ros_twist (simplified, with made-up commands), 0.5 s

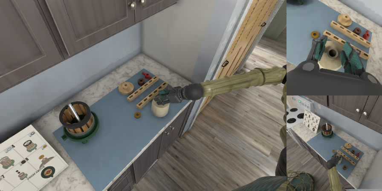R 668 -329 152, 72 16 -67, 23 -97 2, 51. Base. Camera 336 187 923, 42 -46 -78, -74 -68 0

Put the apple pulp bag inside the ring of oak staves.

twist: {linear: {x: 0.002, y: 0.001, z: -0.008}, angular: {x: 0.00, y: 0.00, z: -0.02}}
gripper: {position: 0.011}
cmd_vel: {linear: {x: 0.000, y: 0.000}, angular: {z: 0.000}}
